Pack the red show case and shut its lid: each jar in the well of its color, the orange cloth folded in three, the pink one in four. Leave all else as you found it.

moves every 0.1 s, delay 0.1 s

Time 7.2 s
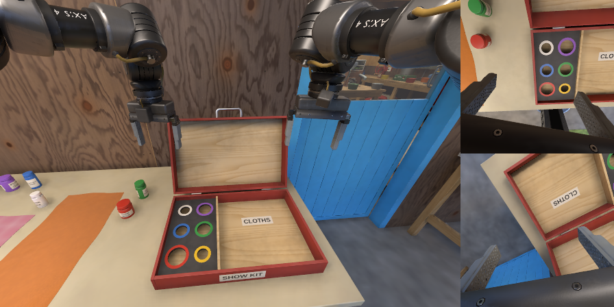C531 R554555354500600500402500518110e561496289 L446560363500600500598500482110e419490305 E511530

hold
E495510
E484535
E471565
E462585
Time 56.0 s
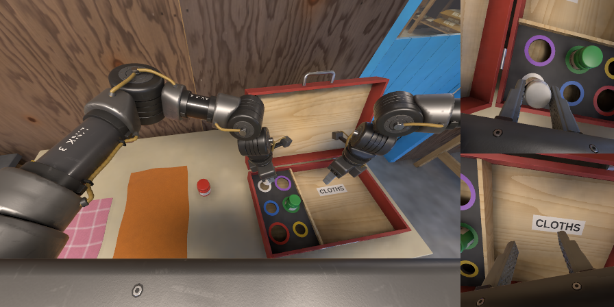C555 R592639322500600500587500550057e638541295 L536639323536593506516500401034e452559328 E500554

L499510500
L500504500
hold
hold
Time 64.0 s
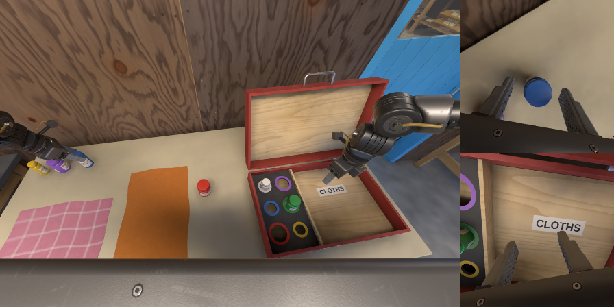C555 R592640322500600500587500550057e638541295 L337653355522593530582499442065e356563286 E500554

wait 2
L500500500500500500460
L500500500500500500460
L500500499500500500460
hold
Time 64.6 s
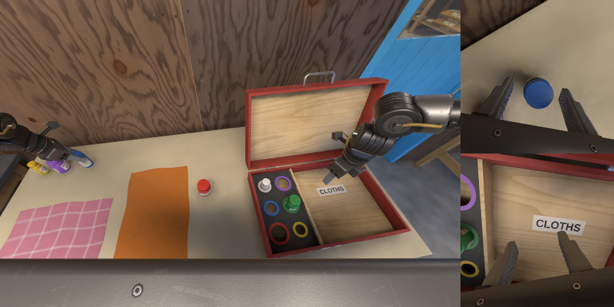C555 R592640322500600500587500550057e638541295 L337653355522593530582499442058e356563286 E500554

L500499500500500500460
L500499500500500500463
hold
L500497500
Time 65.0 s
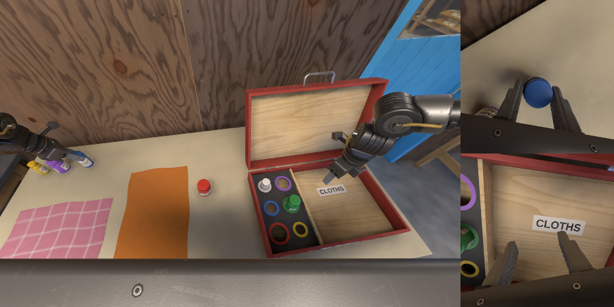C555 R592640322500600500587500550057e638541295 L337653355522593530582499442037e356563286 E500554

L500493500
L500481500
L501468500
L502457499e491472489
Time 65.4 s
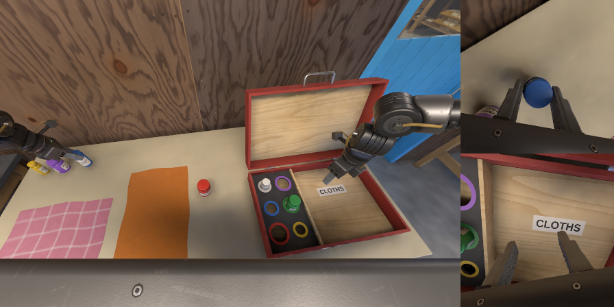C555 R592640322500600500587500550057e638541295 L337648355522593530582500443037e354558284 E500554

L503453498
L509456497500501500500
L518464495500503500500
L530476492500504499500
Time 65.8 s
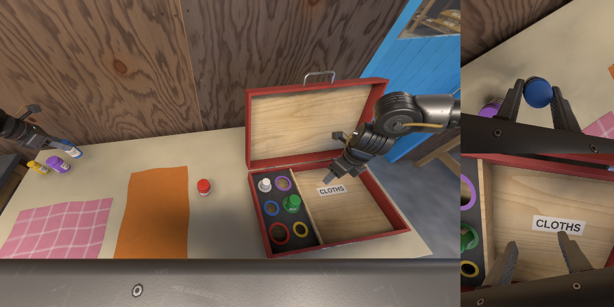C555 R592639322500600500587500550057e638541295 L339630355522593530581500442037e350548278 E500554

L541485489500505499500
L550493487500505500500
L554497485500506500500
L556500485500507499500e496499488
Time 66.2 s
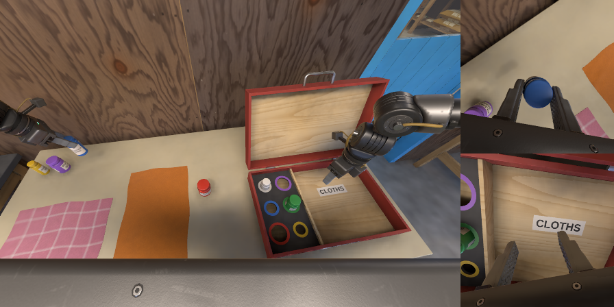C555 R592639322500600500587500550057e638541295 L357625350523593529577500436037e347547269 E500554

L557501485500507499500
L558500485500507499500
L556500485500506499500
L557500485500506499500
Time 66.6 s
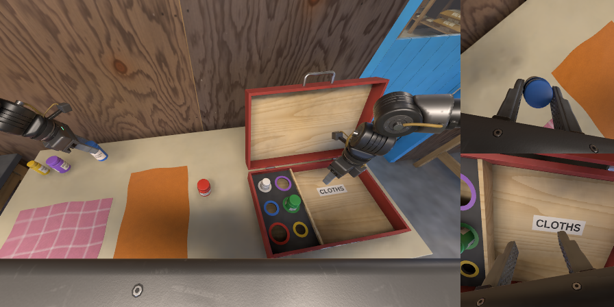C555 R592639322500600500587500550057e638541295 L380625344526593527571500429037e346547267 E500554

L557500485500507500500
L557500485500507500500e508497517
L557500485499507500500e508495522
L556499485499506499500e512497525
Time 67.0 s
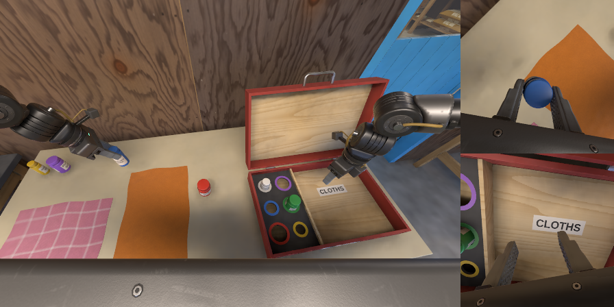C555 R592639322500600500587500550057e638541295 L403625338528593524564501423037e349546274 E500554

L557500484500506499500e516497529
L555501485500506500500
L556499485500507500500
L557500484500507500500
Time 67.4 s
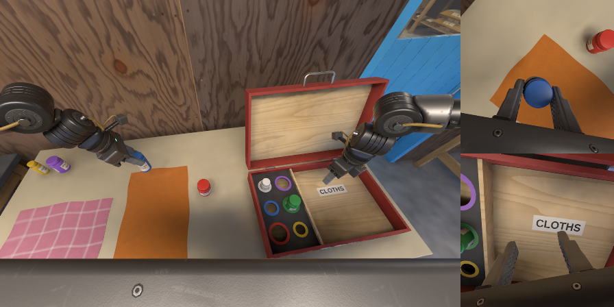C555 R592639322500600500587500550057e638541295 L426625332530593522557500418037e356546287 E500554

L557499485500507499500
L556499485500507499500
L557500485500506500500e544496544
L556500485500506500500e550494543
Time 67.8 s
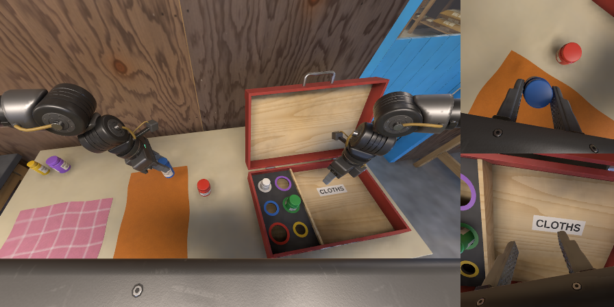C555 R592639322500600500587500550057e638541295 L450625325533593519549500413037e371545305 E500554

L556499485500506500500
L556499485500507500500
L556500484500507500500
L556500484500506500500
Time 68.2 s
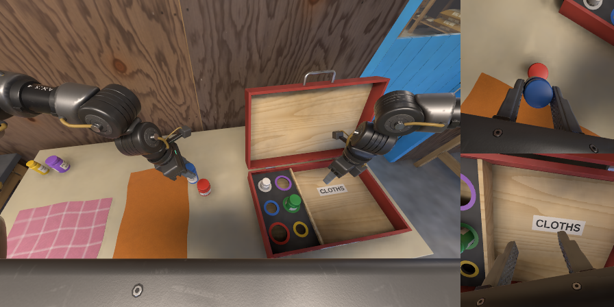C555 R592639322500600500587500550057e638540295 L473624319534593516541501409037e395543321 E500554

L556500484500506499500e565498523
L556500485500506499500e564495517
L556499485500507500500e564496512
L556499485500507500500
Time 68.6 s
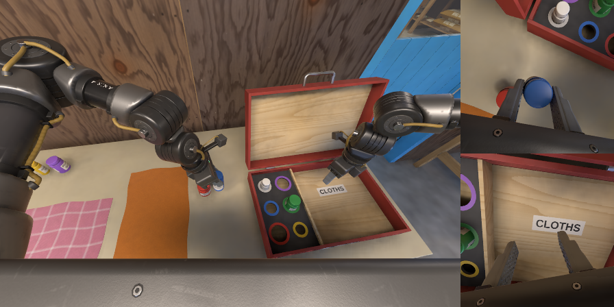C555 R592639322500600500587500550057e638541295 L496625313535593513533500406037e422542328 E500554

L556499485500506500500
L555500484500506500500
L555500484500506499500
L552502485500506499500
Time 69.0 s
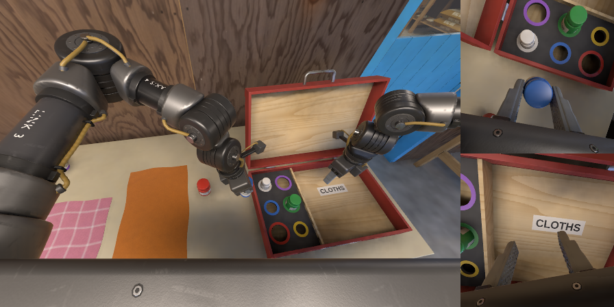C555 R592638322500600500587500550057e638540295 L519624307536593509524500403037e446543329 E500554

L546505487500505499500e546505492
L535512490500504500500
L524519494501503500500
L512527497
